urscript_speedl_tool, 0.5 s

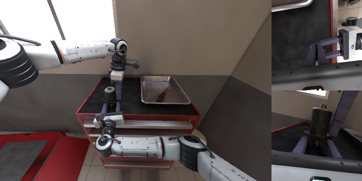R -140 357 421, -11 1 99, 99 -5 11, 55. L -96 316 407, -10 100 0, -2 0 -100, 8. Camera 388, 0 56 83, 100 0 0

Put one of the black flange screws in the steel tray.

speedl(in_tool([0.000, 0.000, 0.000, 0.00, 0.00, 0.00]), a=5) # right
rq_move(166) # right
speedl(in_tool([-0.002, 0.000, -0.018, 0.00, 0.00, 0.00]), a=5) # left
rq_move(245) # left
